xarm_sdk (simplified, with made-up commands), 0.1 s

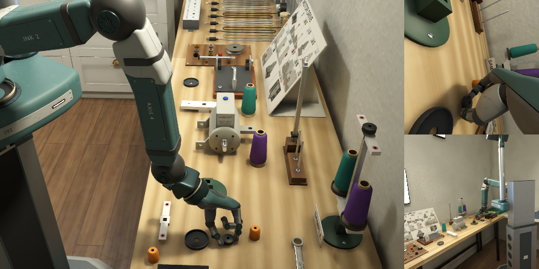R 559 207 14, 39 -26 -88, 57 82 0, 12, tips 15 28 124, 16 67 125, 6 44 67. Base. Camera 917 -400 848, -46 65 -60, 81 58 0
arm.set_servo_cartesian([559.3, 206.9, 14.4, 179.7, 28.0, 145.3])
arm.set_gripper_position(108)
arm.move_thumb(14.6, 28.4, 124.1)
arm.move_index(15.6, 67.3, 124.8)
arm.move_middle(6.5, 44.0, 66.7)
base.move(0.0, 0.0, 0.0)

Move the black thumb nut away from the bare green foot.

arm.set_servo_cartesian([559.3, 207.0, 14.2, 179.6, 27.9, 145.4])
arm.set_gripper_position(114)
arm.move_thumb(14.6, 26.9, 124.1)
arm.move_index(15.6, 67.9, 124.8)
arm.move_middle(6.4, 44.0, 66.2)
